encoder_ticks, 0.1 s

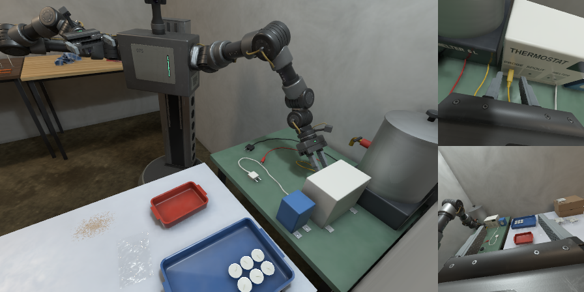R joints 98 45 -59 144 -44 -27 -44, 440 -42 429, 52 85 -7, 84 -53 -10, 110. L joints 126 42 129 95 28 -26 -5, 420 806 76, 52 53 -67, 72 -70 0, 36. Torso joints 629. Base. Camera 1118 541 604, -80 -16 -58, -23 97 5
3165,2559,1380,3681,1544,1738,1548,110,3484,2531,3518,3124,2362,1749,1991,36,629,0,0,2048

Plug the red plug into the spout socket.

3165,2557,1380,3682,1544,1736,1548,110,3538,2519,3449,3197,2458,1741,1882,36,629,0,0,2048
